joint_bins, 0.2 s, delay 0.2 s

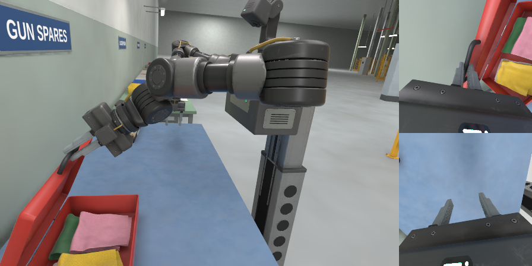R joints 112 52 -124 139 -69 -4 85, 359 -329 973, 0 0 -100, -100 4 0, 61. L joints 109 60 -113 111 -40 -34 37, 661 392 1118, 83 0 -56, -56 2 -83, 10. Torso joints 780. Base. Camera 502 938 1351, -21 -92 -32, -98 20 7

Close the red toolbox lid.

128 128 128 128 128 128 128 142 127 135 128 139 122 128 132 0 128 128 128 128
